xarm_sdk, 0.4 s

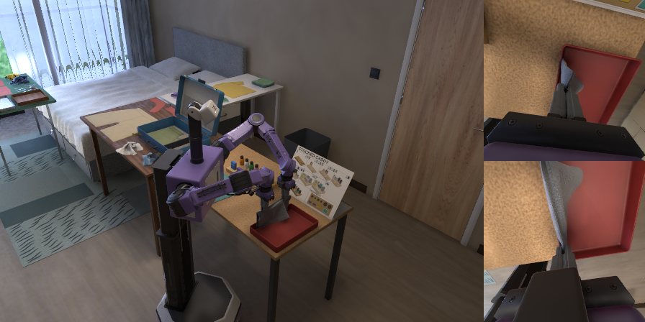R 368 128 956, 0 0 -100, 84 -54 0, 4. L 454 261 957, 0 0 -100, 84 -54 0, 6. Base. Camera 714 -1452 2207, -25 82 -51, 96 29 1
right.set_servo_cartesian([368.0, 128.0, 955.6, 179.8, -0.1, 57.5])
right.set_gripper_position(40)
left.set_servo_cartesian([454.0, 260.9, 957.3, -180.0, 0.2, 57.3])
left.set_gripper_position(55)
base.move(0.0, 0.0, 0.0)

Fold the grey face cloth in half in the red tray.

right.set_servo_cartesian([367.8, 127.5, 955.5, 179.8, -0.1, 57.3])
right.set_gripper_position(0)
left.set_servo_cartesian([454.3, 260.6, 957.1, -180.0, 0.1, 57.3])
left.set_gripper_position(61)
